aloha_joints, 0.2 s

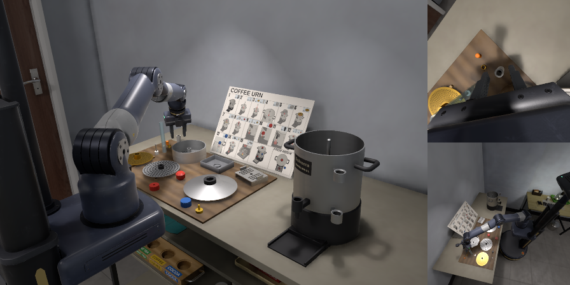R joints -35 81 25 10 57 -30, 651 447 854, 17 29 -94, 87 -49 1, 43. Torso joints 541. Base. Camera -342 -832 1460, 64 67 -38, 71 -70 -6
[-0.604, 1.410, 0.432, 0.172, 0.991, -0.526, 0.39, 0.541, 0.000, 0.000, 0.000]

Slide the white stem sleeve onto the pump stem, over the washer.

[-0.604, 1.428, 0.427, 0.174, 0.975, -0.529, 0.39, 0.541, 0.000, 0.000, 0.000]
